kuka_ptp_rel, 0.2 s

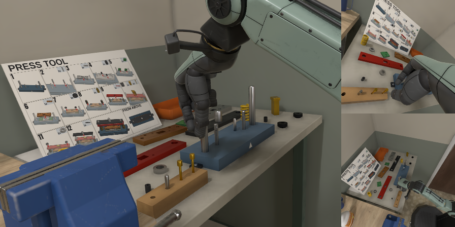R joints 6 -7 130 -18 -86 23, 498 -91 128, 5 -4 -100, 83 -55 7, 6, tips 19 38 149, 21 74 150, 8 52 90, -14 49 80. Torso joints 730. Base. Camera 167 406 306, 60 -76 -24, -80 -60 -8

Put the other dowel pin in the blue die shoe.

PTP_REL {A1 -8.22, A2 -0.12, A3 -1.22, A4 -4.99, A5 -0.63, A6 6.74}
GRIP(5.7)
